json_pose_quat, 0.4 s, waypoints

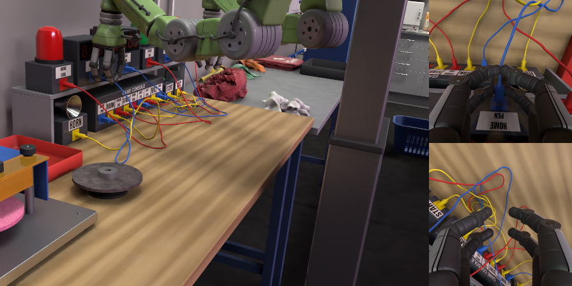R 438 -401 180, -1 0 -100, -86 51 1, 24, tips 19 -20 147, 18 20 147, -18 19 146, -18 -20 146. L 568 14 174, 5 -1 -100, -3 100 -1, 0, tips 19 6 144, 18 -6 144, -18 -14 145, -18 12 145. Base. Camera -164 1144 461, 32 -89 -32, -93 -36 9
{"right": {"position": [0.438, -0.401, 0.180], "rotation": [0.002, 0.497, -0.867, -0.003], "gripper": 0.024, "thumb": [0.019, -0.020, 0.147], "index": [0.018, 0.020, 0.147], "middle": [-0.018, 0.019, 0.146], "ring": [-0.018, -0.020, 0.146]}, "left": {"position": [0.568, 0.014, 0.174], "rotation": [0.027, -0.013, 1.000, -0.006], "gripper": 0.000, "thumb": [0.019, 0.006, 0.144], "index": [0.018, -0.006, 0.144], "middle": [-0.018, -0.014, 0.145], "ring": [-0.018, 0.012, 0.145]}, "base": [0.000, 0.000, 0.000]}

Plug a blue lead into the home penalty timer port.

{"right": {"middle": [-0.018, 0.020, 0.146], "ring": [-0.018, -0.019, 0.146]}, "left": {"position": [0.575, 0.014, 0.175], "rotation": [0.029, -0.013, 0.999, -0.005], "thumb": [0.019, -0.012, 0.134], "index": [0.018, 0.020, 0.128], "middle": [-0.018, 0.017, 0.129], "ring": [-0.018, -0.019, 0.128]}}
